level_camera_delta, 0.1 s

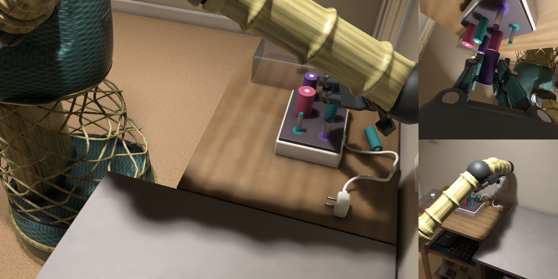R 251 511 710, -21 54 82, -96 5 -28, 30. Camera 700, 1 68 74, 100 -2 0

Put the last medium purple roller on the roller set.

R510519494509506508492
